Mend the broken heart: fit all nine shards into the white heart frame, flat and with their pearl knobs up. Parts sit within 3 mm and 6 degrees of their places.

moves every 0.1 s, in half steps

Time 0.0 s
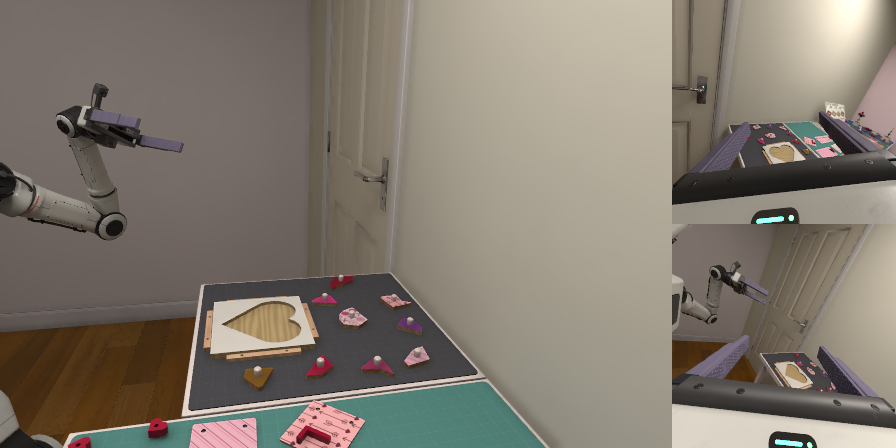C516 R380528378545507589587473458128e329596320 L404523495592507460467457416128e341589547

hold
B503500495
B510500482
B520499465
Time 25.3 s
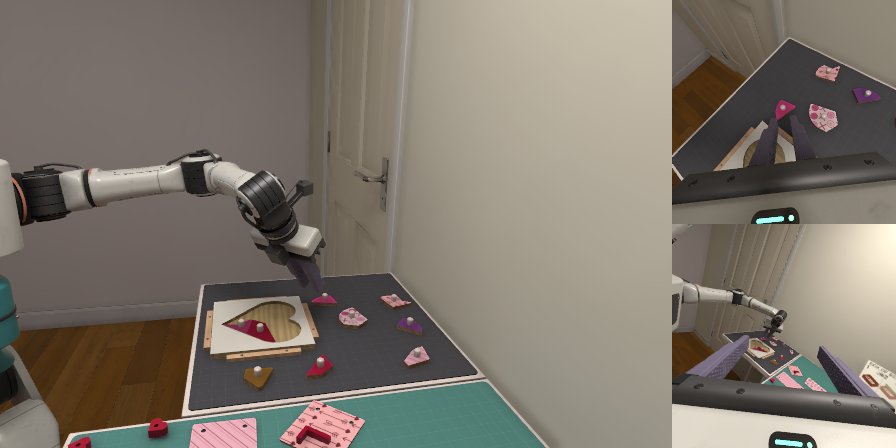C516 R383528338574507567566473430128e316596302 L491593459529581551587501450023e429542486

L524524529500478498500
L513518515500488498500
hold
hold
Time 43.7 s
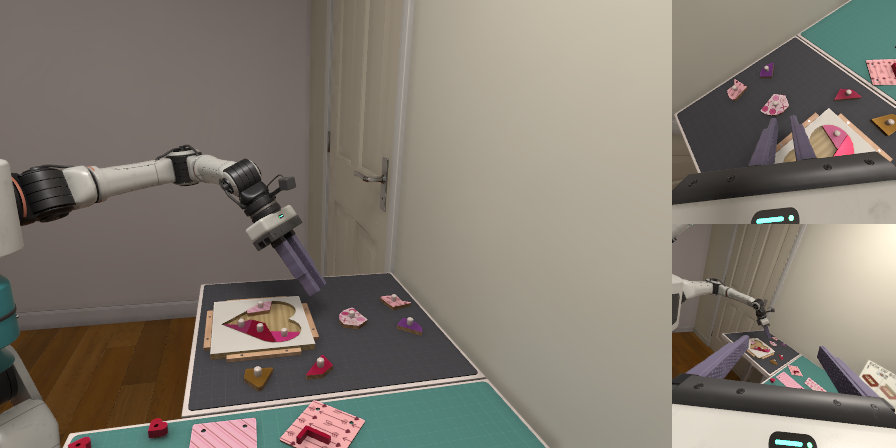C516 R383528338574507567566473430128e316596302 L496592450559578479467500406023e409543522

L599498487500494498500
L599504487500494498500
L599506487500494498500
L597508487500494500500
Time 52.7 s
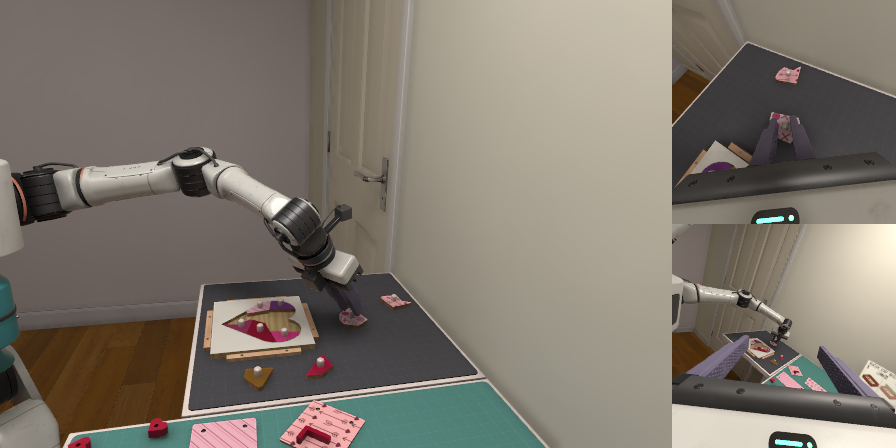C516 R383528338573507567566473430128e316596302 L511601450539580546576500435023e431538470

L508514508
L502508502
hold
hold
hold
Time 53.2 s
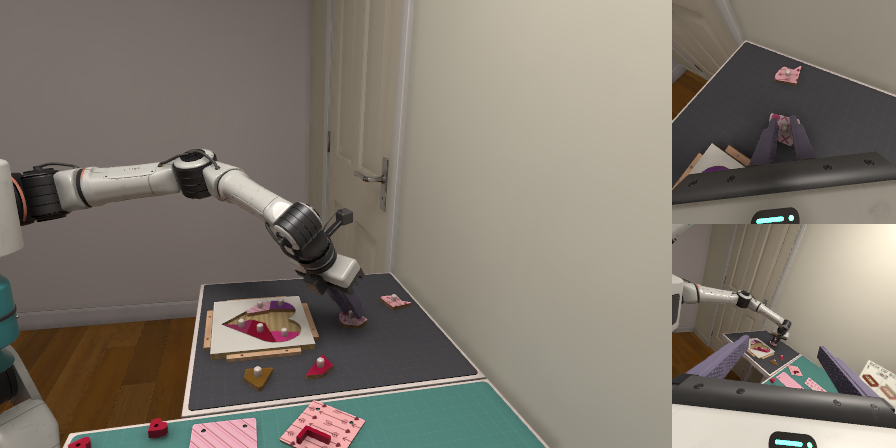C516 R383528338573507567566473430128e316596302 L512604451540580546576499435023e431539471

L500500500500500500477
hold
hold
hold
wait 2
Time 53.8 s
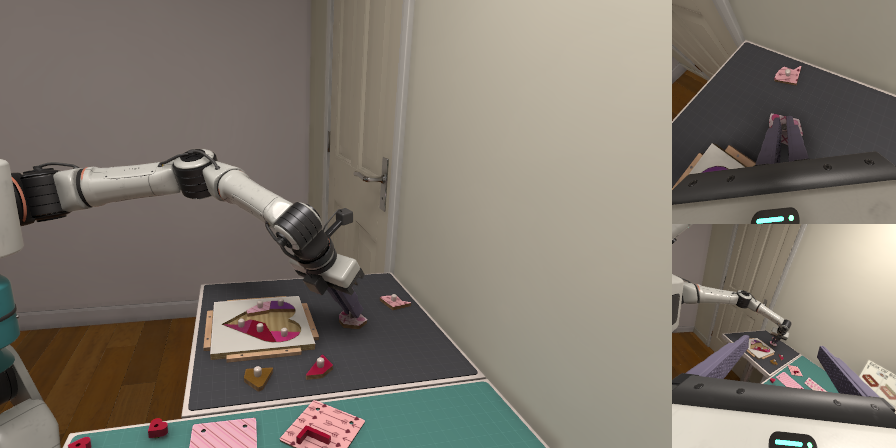C516 R383528338573507567566473430128e316596302 L512604451540580546576499435011e431539471

L500490500500502500500
L500474500500506500500
L498460498500516500500
L494454496500526500500
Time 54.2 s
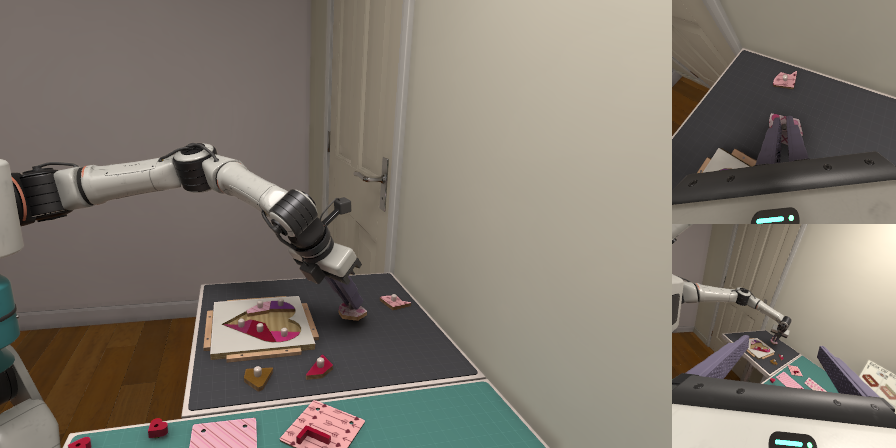C516 R383528338573507567566473430128e316596302 L512597450543580542570500429011e430536474

L488458495500532500500
L484468491500536500500
L479480489500538500500
L479488489500538500500
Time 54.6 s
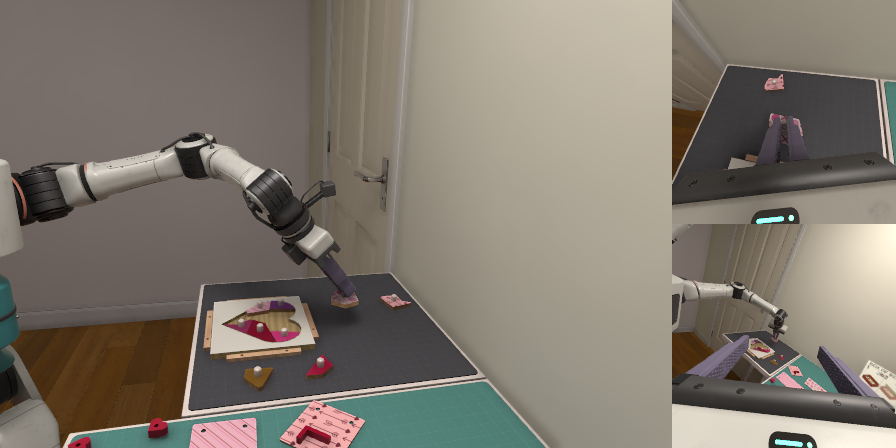C516 R383528338573507568567473431128e316596302 L508591448554579529548499412011e427532487

L479492489500538502500e481494553
L478494491500538502500
L477496489500538500500
L477496489500538500500
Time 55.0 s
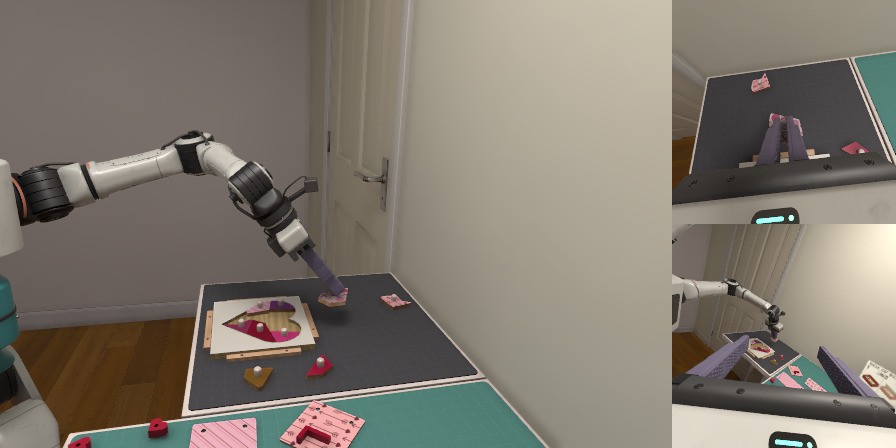C516 R383528338573507568567473431128e316596302 L503590446560579512520500402011e422533499

L477496489500538502500
L477496489500538502500
L477498489500538500500
L477498489500538500500
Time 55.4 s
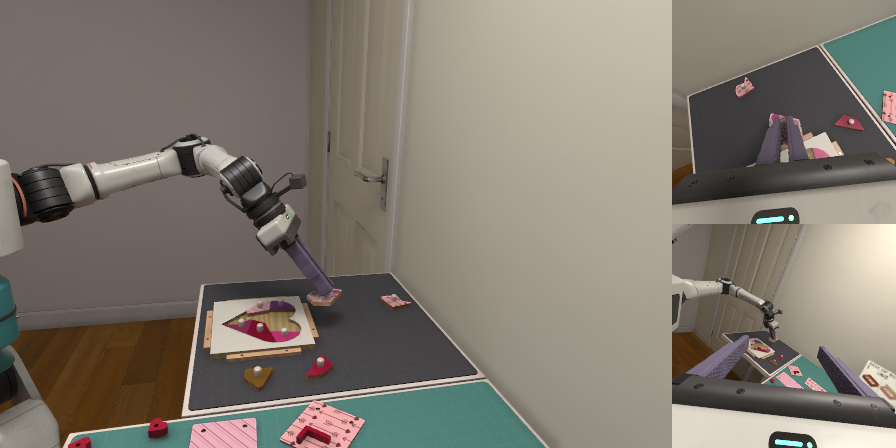C516 R383528338573507568567473431128e316596302 L498589444560579495491500400011e417536509

L477498489498536500500
L477500489498536500500
L475502489500538500500
L475502489500538500500
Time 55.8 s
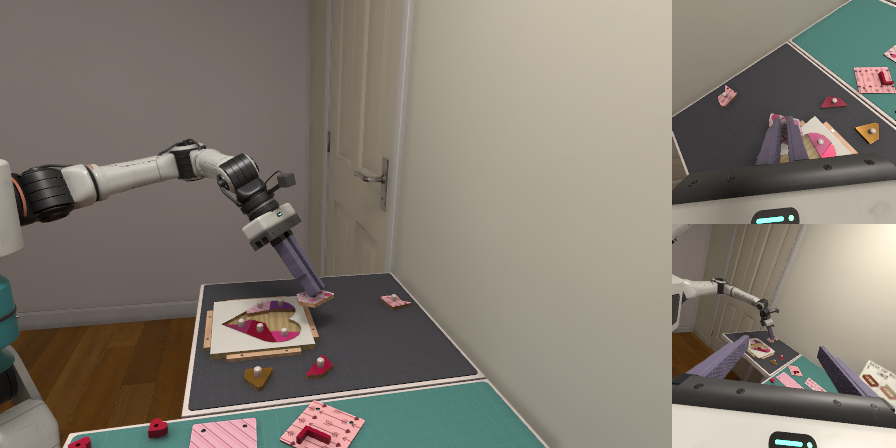C516 R383528338573507568566473431128e316596302 L493589441557579478464500407011e412540517

L475502489500538502500
L476502491500538502500
L476504491500538500500
L475504489500540500500
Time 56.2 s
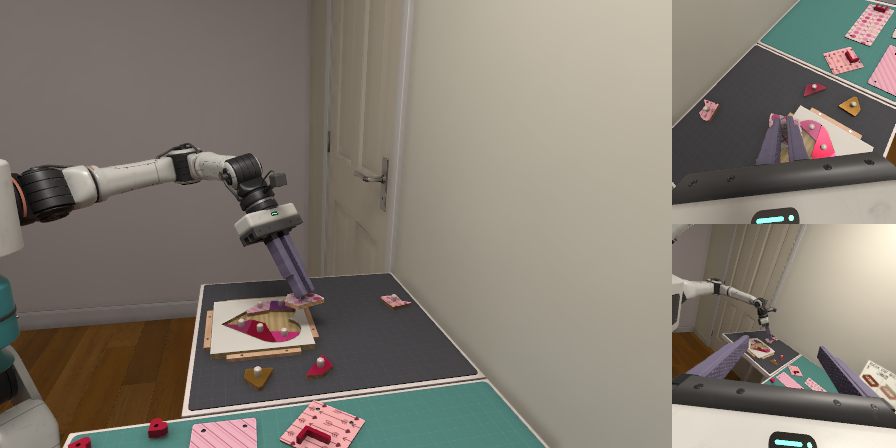C516 R383528338573507567566473431128e316596302 L487590439548580463439500421011e408543522

L475504489500540500500
L476506491500538500500
L473506489500538500500
L475506489500538500500
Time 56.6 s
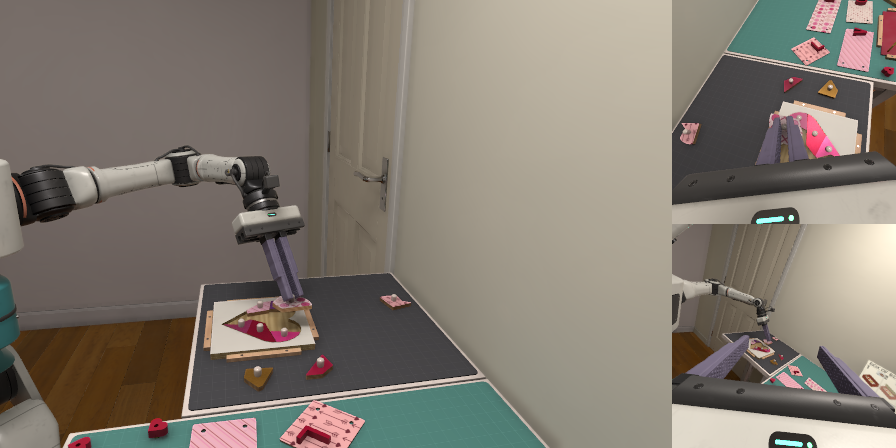C516 R383528338573507567566473430128e316596302 L482591437537579452421500439011e406545524

L478512491500538500500e498494500
L482522495500534500500e504494496
L490528497500528500500
L494538498502518500500
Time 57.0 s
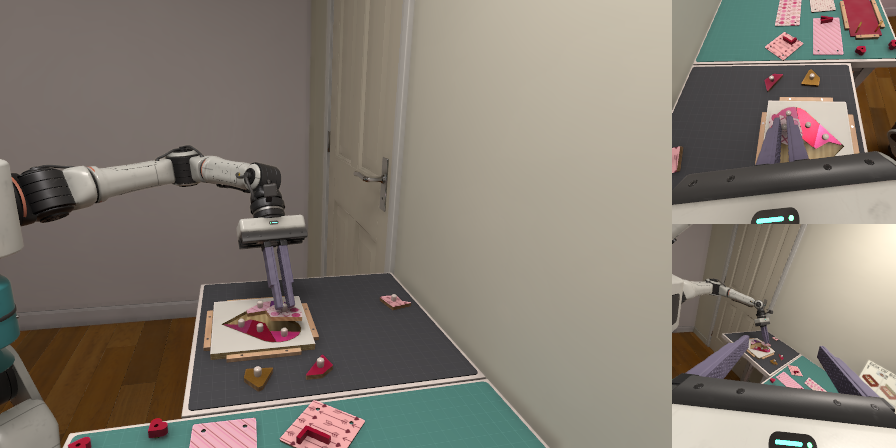C516 R383528338573507567566473430128e316596302 L478596436522579444407499462011e407545523

L498532498502510500500
hold
hold
hold
L500500500
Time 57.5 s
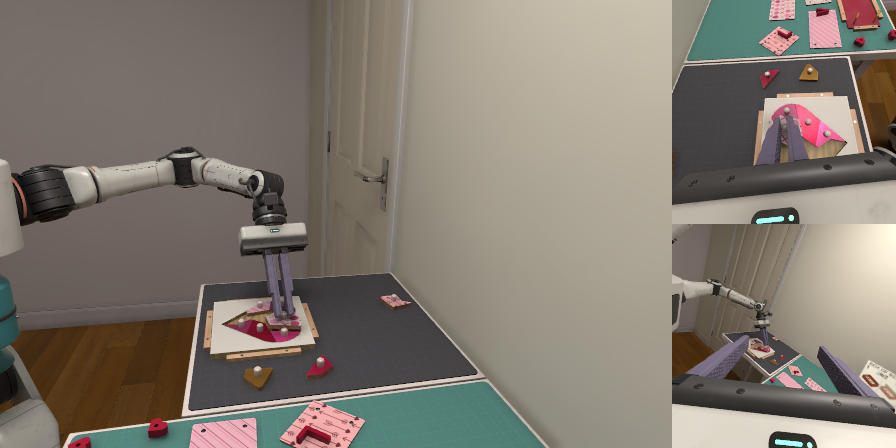C516 R383528338573507567566473430128e316596302 L478599435521580444406500465011e408545523

hold
L500504502498500500500
L500508502
L500510502
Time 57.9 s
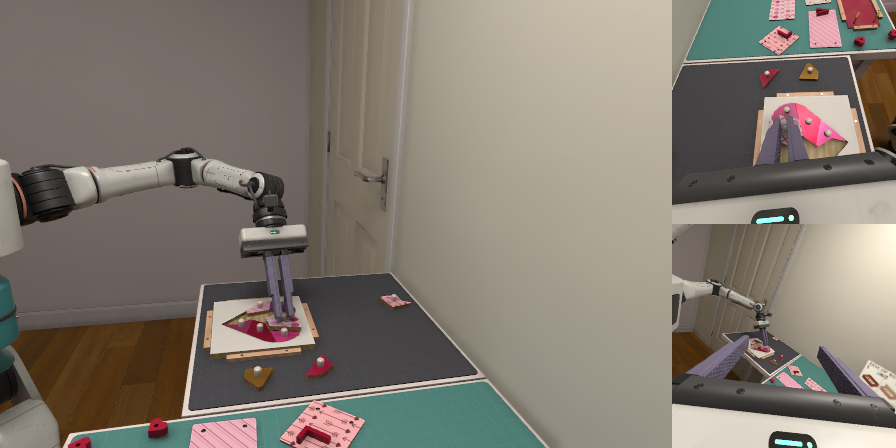C516 R383528338573507567566473430128e316596302 L478600436521579443406499465011e407546523

L500512500
L500512500
L500510500
hold
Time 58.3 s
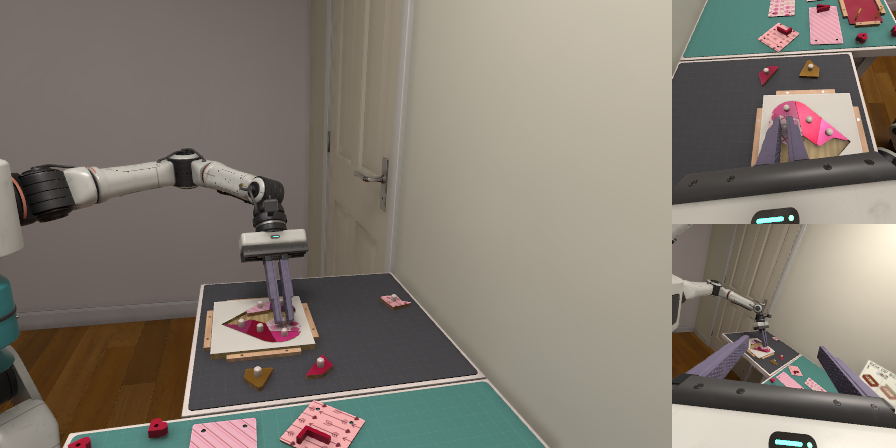C516 R383528338573507567566473430128e316596302 L478602436521579443406499465011e407546523

hold
L500500500
hold
L500500500500500500512
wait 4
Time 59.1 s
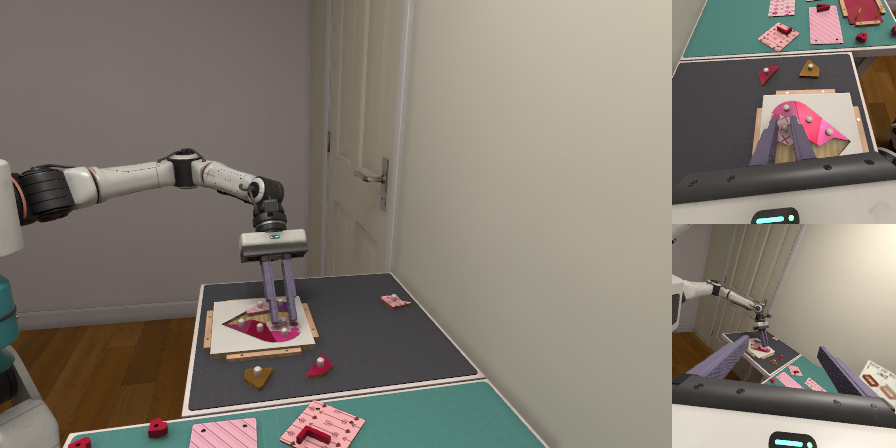C516 R383528338573507567566473430128e316596302 L478602436521580443406499465023e407546523

hold
L500498500
L500484498500496500500
L504466496500492500500
L511460481500484500500
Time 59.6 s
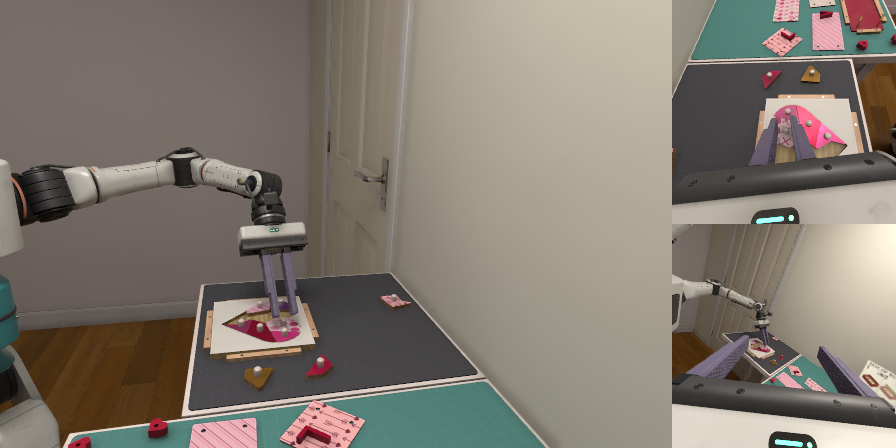C516 R383528338573507567566473430128e316596302 L479598435523579444408499461023e407545523

L518466463500478500500
L527476447500474500500
L535486436502470500500
L537494432502470500500
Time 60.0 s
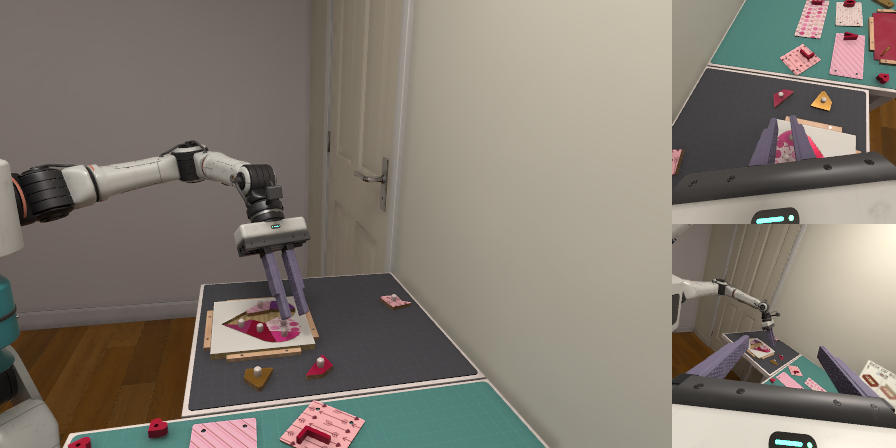C516 R383528338574507567566473430128e316596302 L485593423534580451418500443023e413541516

L535500434500472498500
L529512446500476498500
L520520463500480500500e522484459
L511514481498488500500e511488477
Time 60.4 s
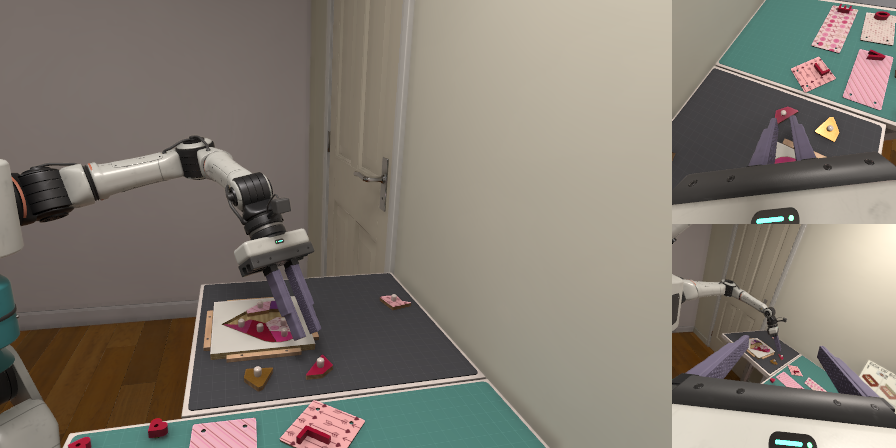C516 R383528338574507567566473430128e316596302 L490595413541580457428500431023e421536504

hold
hold
hold
L513512485
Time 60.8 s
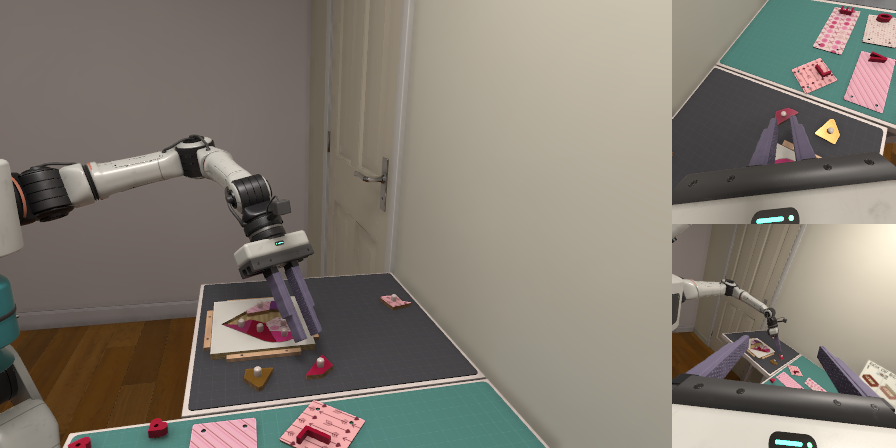C516 R383528338573507567566473430128e316596302 L491596412542580457429500430023e421535503

L527524473
L529530472
L523528479
L513522485
